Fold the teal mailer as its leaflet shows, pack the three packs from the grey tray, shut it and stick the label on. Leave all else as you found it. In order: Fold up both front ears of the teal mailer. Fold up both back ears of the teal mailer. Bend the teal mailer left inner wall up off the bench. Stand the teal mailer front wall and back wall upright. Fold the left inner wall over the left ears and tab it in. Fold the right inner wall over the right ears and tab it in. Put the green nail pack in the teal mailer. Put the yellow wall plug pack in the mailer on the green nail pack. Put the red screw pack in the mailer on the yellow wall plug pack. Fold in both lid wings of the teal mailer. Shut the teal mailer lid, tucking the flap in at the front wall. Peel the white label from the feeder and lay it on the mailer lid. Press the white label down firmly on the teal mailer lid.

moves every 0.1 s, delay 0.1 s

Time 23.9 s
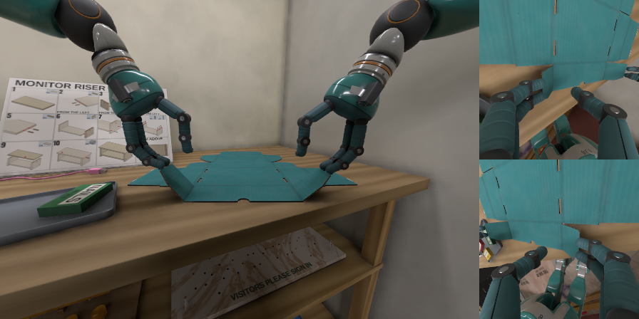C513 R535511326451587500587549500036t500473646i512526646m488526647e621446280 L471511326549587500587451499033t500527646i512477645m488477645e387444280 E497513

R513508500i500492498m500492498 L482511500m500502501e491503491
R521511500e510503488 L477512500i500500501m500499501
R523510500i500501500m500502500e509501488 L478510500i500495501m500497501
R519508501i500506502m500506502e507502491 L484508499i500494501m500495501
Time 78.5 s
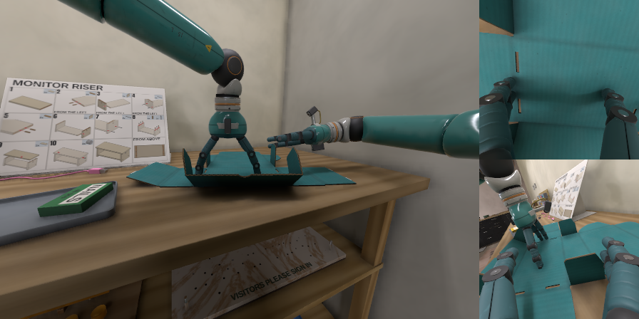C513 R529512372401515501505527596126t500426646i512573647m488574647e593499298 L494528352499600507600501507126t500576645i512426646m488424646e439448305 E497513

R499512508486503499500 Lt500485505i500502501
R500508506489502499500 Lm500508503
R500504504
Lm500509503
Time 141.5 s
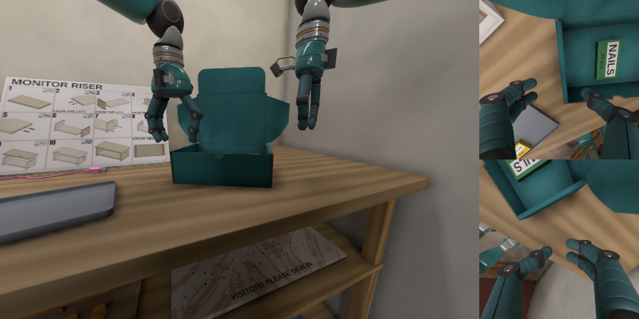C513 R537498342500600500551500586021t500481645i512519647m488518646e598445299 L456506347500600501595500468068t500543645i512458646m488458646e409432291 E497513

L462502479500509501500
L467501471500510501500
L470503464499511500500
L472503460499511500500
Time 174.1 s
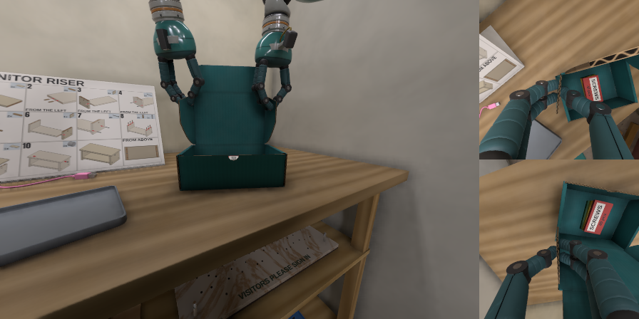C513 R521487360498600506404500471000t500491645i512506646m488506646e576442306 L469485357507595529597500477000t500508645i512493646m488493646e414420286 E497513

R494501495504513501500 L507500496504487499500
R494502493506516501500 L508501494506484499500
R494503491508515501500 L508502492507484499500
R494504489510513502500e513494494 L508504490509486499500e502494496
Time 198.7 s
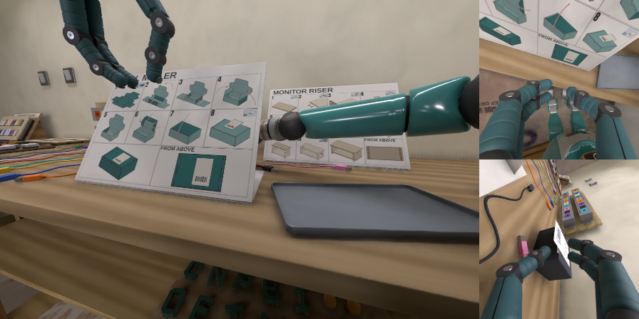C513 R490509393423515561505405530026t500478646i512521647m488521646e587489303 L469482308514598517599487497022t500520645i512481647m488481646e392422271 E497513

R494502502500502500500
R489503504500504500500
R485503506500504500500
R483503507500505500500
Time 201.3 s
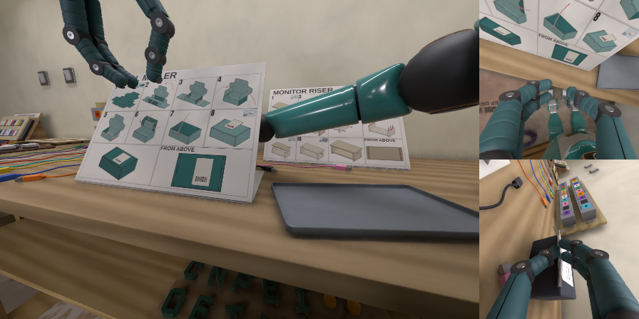C513 R476511399430516570509405530000t500494646i512506647m488509647e569483309 L469482308514598517599487497022t500520645i512481647m488481646e392422271 E497513

Ri500500499
R500499500t500503498
hold
R500499500
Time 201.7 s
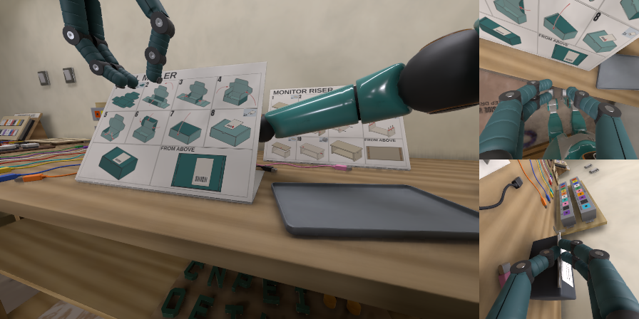C513 R476511399430516570509405530000t500495645i512507646m488509647e569482309 L469482308514598517599487497022t500520645i512481647m488481646e392422271 E497513

R501499500m500497499
hold
hold
hold
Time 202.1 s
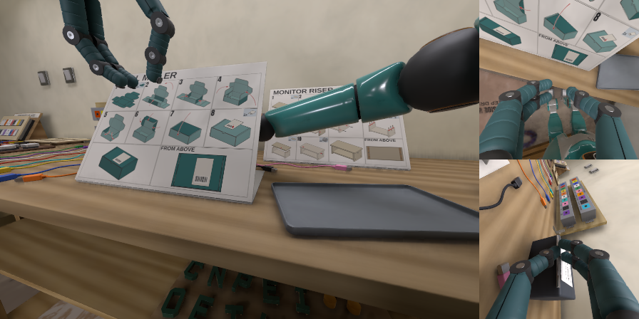C513 R476511399430516570508405530000t500495645i512507646m488509647e569482309 L469482308514598517599487497022t500520645i512481647m488481646e392422271 E497513

hold
Ri500498499m500496498
R500498500t500504498
R501495501
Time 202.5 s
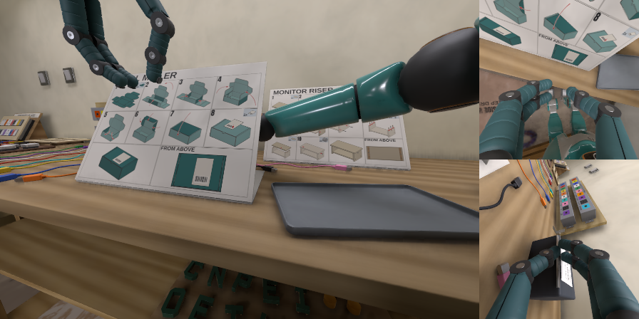C513 R476510399430516570508405530000t500495645i512507646m488509647e569482309 L469482308514598517599487497022t500520645i512481647m488481646e392422271 E497513

R501491501t500503499i500499500m500497499
R501488501
R501485500500499500500
R502481497501497500500m500498499
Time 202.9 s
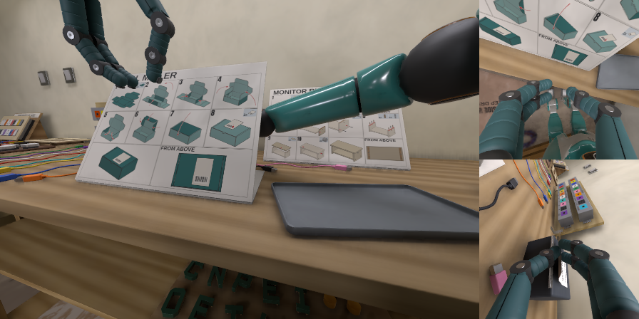C513 R476506400430516570509405530000t500495645i512507646m488508646e570477310 L469482308514598517599487497022t500520645i512481647m488481646e392422271 E497513

R503479496501496500500t500502499
R503480496501496500500
R501486497501497499500
hold
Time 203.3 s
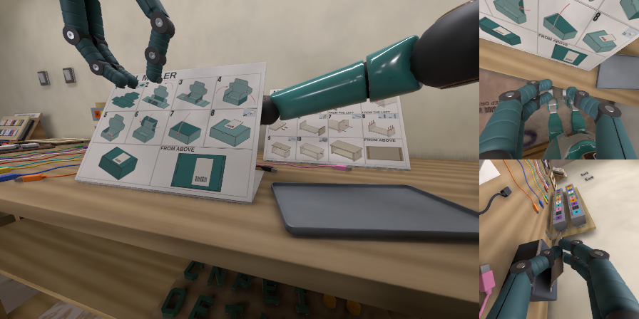C513 R477498399426515566507404529000t500495645i512507646m488507646e574473310 L469482308514598517599487497022t500520645i512481647m488481646e392422271 E497513

R500499499500499500500
hold
hold
R501494500501498500500
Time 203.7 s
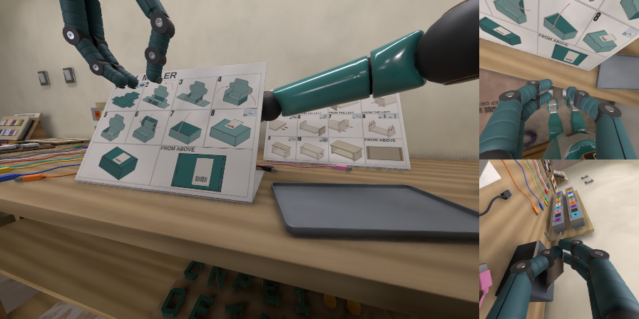C513 R477497398426515565506404529000t500495645i512507646m488507646e574473310 L469482308514598517599487497022t500520645i512481647m488481646e392422271 E497513

R502487499503496500500
R504482498504494499500
R507480496504493499500i500498499m500499500
R514484493503493500500
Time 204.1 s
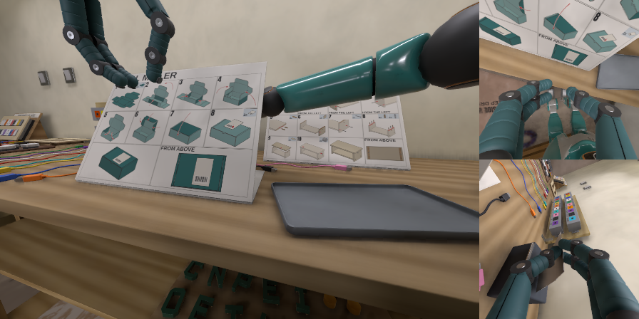C513 R478490397421513560503403525000t500495645i512507646m488507646e577475309 L469482308514598517599487497022t500520645i512481647m488481646e392422271 E497513

R520490490502493500500
R525494488502493500500
R527496486501493500500
R528498486501493500500
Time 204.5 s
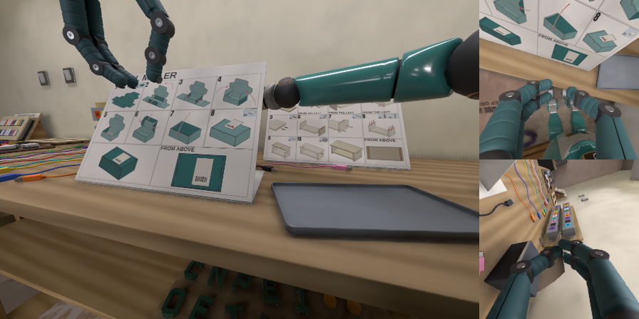C513 R487486392415511552501402522000t500495645i512507646m488507646e588480305 L469482308514598517599487497022t500520645i512481647m488481646e392422271 E497513

R528498486501493501500
R528500485500494501500
R527499485500495500500
R526499484501496500500
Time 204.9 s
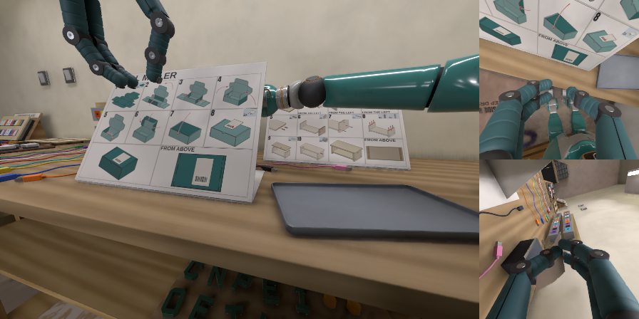C513 R501486385411511543499402521000t500495645i512507646m488507646e598485300 L469482308514598517599487497022t500520645i512481647m488481646e392422271 E497513

R527500484
R529501483500499500500
R530501483
R534501482500502500500e531496476
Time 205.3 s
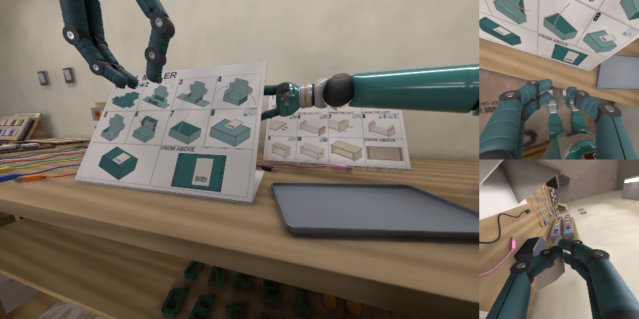C513 R512486378410510542498402521000t500495645i512507646m488507646e609487292 L469482308514598517599486497022t500520645i512481647m488481646e392422271 E497513

R538501481500505500500e533496472
R534500484500506500500e528501472
R526500488500505500500
R514500493
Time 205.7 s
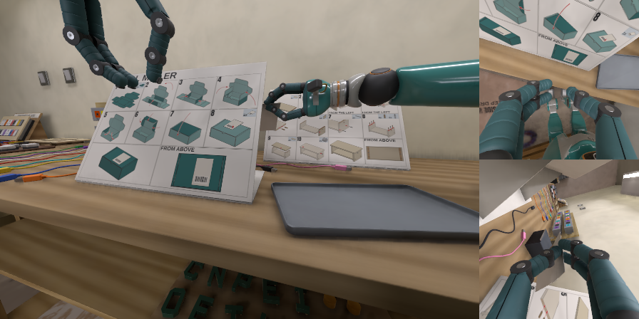C513 R529486370414511549500402521000t500495645i512507646m488507646e622485280 L469482308514598517599487497022t500520645i512481647m488481646e392422271 E497513

hold
hold
hold
B500500499
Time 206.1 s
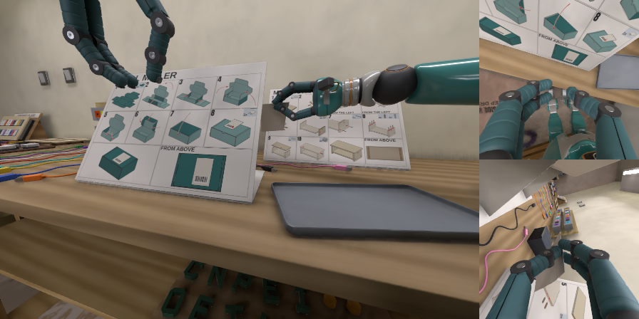C513 R530486370414511549500402521000t500495645i512507646m488507646e623485279 L469482308514598517599487497022t500520645i512481647m488481646e392422271 E497513

B500499494
B501496484
B501494472
R502501501 B501491461
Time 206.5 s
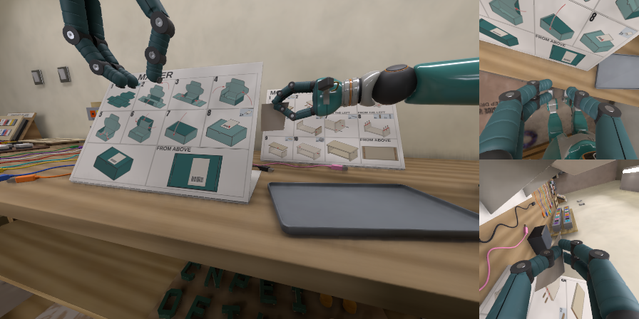C513 R530486370414511549500402521000t500495645i512507646m488507646e624485278 L469482308514597517599486497022t500520645i512481647m488481646e393422273 E497513

B502489451
B502488443
B502486436
B502485431
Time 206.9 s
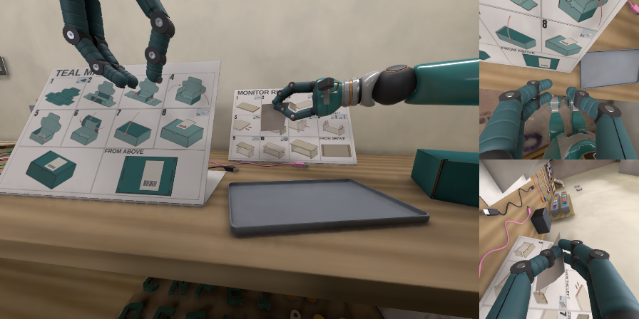C513 R530486370414511549500402521000t500495645i512507646m488507646e623485279 L469482308514598517599487497022t500520645i512481647m488481646e392422271 E497513

B502484427
B502483424
B502483424
B502484427
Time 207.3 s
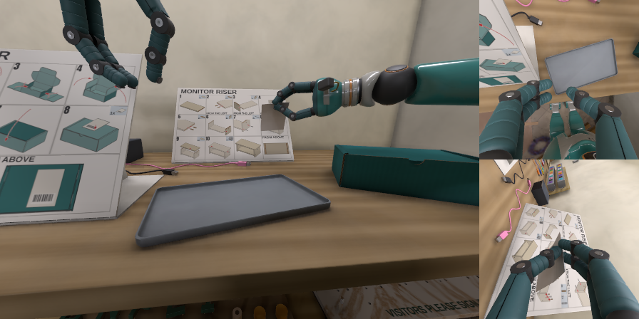C513 R530486370414511549500402521000t500495645i512507646m488507646e625485276 L469482308514598517599487497022t500520645i512481647m488481646e395422274 E497513

B502485429
B502486434
B502487442
B502489450
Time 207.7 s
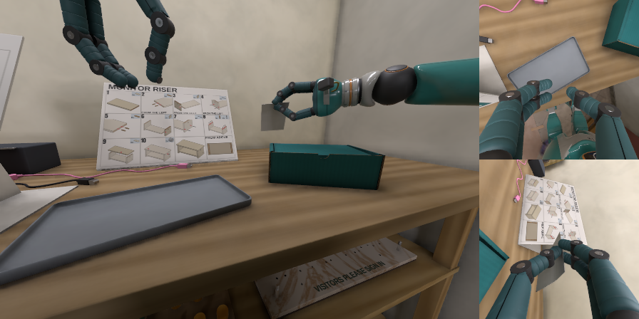C513 R530486370414511549500402521000t500495645i512507646m488507646e625485277 L469482308514598517599487497022t500520645i512481647m488481646e394422273 E497513

B502491459
B501494469
B500496480
hold
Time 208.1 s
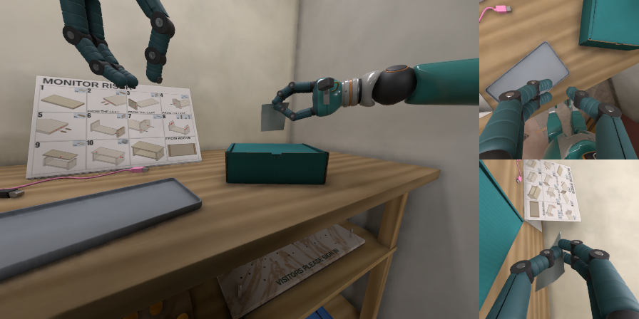C513 R530486370414510549500402521000t500495645i512507646m488507646e623485279 L469482308514598517599487497022t500520645i512481647m488481646e392422272 E497513

hold
hold
hold
hold
